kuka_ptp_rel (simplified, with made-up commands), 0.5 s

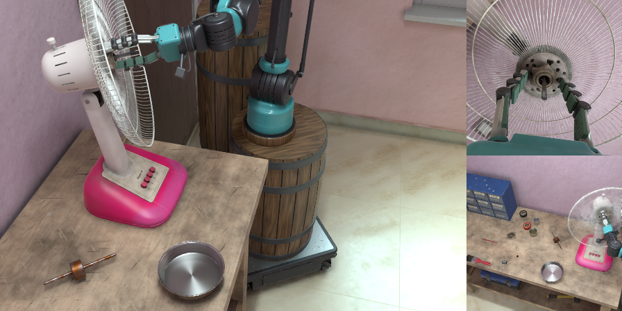R joints 43 -9 95 -78 59 148, 476 -576 1299, -19 -96 -19, 39 -25 89, 70. Camera 1589 -673 1937, -71 25 -66, 33 94 1

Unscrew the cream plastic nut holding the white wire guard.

PTP_REL {A1 0.14, A2 -0.01, A3 -0.08, A4 0.08, A5 -0.14, A6 -0.14}
GRIP(30.0)
